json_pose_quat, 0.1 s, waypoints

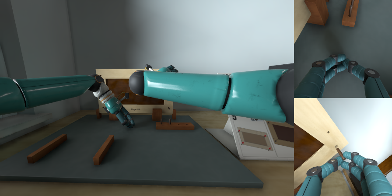R 687 -93 256, 82 -55 12, -42 -45 79, 0, tips 0 -8 145, 12 8 147, -12 1 144. L 623 103 34, 12 -57 -81, -98 -19 -2, 0, tips 0 8 144, 12 -2 146, -12 0 142. Base. Head 3 10. Camera 200 4 236, 98 5 -18, 5 -100 0
{"right": {"position": [0.687, -0.093, 0.256], "rotation": [0.515, 0.654, 0.110, 0.543], "gripper": 0.000, "thumb": [0.000, -0.008, 0.145], "index": [0.012, 0.008, 0.147], "middle": [-0.012, 0.001, 0.144]}, "left": {"position": [0.623, 0.103, 0.034], "rotation": [0.188, 0.731, -0.609, 0.241], "gripper": 0.000, "thumb": [0.000, 0.008, 0.144], "index": [0.012, -0.002, 0.146], "middle": [-0.012, 0.000, 0.142]}, "base": [0.000, 0.000, 0.000], "head": [0.049, 0.180]}

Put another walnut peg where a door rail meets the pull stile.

{"right": {"position": [0.695, -0.092, 0.255], "rotation": [0.514, 0.646, 0.104, 0.554], "thumb": [0.000, 0.000, 0.141], "index": [0.012, -0.003, 0.142], "middle": [-0.012, -0.001, 0.143]}, "left": {"position": [0.620, 0.105, 0.020], "rotation": [0.191, 0.734, -0.608, 0.233], "thumb": [0.000, 0.007, 0.144], "middle": [-0.012, -0.003, 0.146]}, "head": [0.047, 0.180]}
